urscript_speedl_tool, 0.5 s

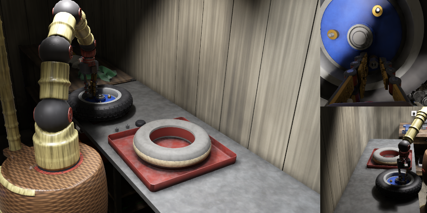R -363 741 1765, 0 100 0, -69 0 -73, 25. Base. Camera 849, 1 42 91, 100 -3 0

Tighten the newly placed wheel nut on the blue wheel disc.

speedl(in_tool([0.001, 0.000, -0.004, -0.01, 0.00, -2.17]), a=5)
rq_move(206)
set_base([0.000, 0.000, 0.000])
